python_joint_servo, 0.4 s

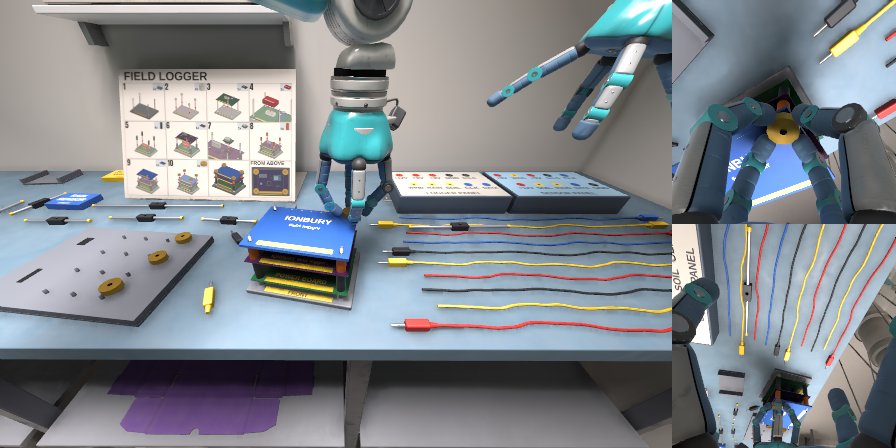R joints 76 70 -67 98 -78 85 78, 472 -300 205, -2 15 -99, -82 56 10, 116, tips 0 -65 123, 96 0 109, 0 65 123, -96 0 109. L joints 93 17 -89 79 -85 75 -8, 437 -22 103, 0 1 -100, 5 -100 -1, 23, tips 0 17 123, 18 0 123, 0 -19 124, -18 0 123. Torso joints 501. Base. Head 0 34. Camera 165 0 263, 82 0 -57, 0 -100 0
right.servo_j([1.322, 1.221, -1.163, 1.708, -1.357, 1.489, 1.366])
right.gripper.move(0.116)
right.move_thumb(0.000, -0.065, 0.123)
right.move_index(0.096, 0.000, 0.109)
right.move_middle(0.000, 0.065, 0.123)
right.move_ring(-0.096, 0.000, 0.109)
left.servo_j([1.617, 0.299, -1.552, 1.382, -1.488, 1.310, -0.138])
left.gripper.move(0.023)
left.move_thumb(0.000, 0.017, 0.123)
left.move_index(0.018, 0.000, 0.123)
left.move_middle(0.000, -0.019, 0.124)
left.move_ring(-0.018, 0.000, 0.123)
torso.move(0.501)
base.move(0.000, 0.000, 0.000)
head.move(0.002, 0.600)

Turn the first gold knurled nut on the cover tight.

right.move_index(0.096, 0.000, 0.108)
right.move_middle(0.000, 0.064, 0.123)
right.move_ring(-0.096, 0.000, 0.108)
left.servo_j([1.626, 0.303, -1.565, 1.385, -1.476, 1.296, 0.523])
left.gripper.move(0.030)
left.move_thumb(0.000, 0.022, 0.123)
left.move_index(0.022, 0.000, 0.123)
left.move_middle(0.000, -0.022, 0.123)
left.move_ring(-0.022, 0.000, 0.123)
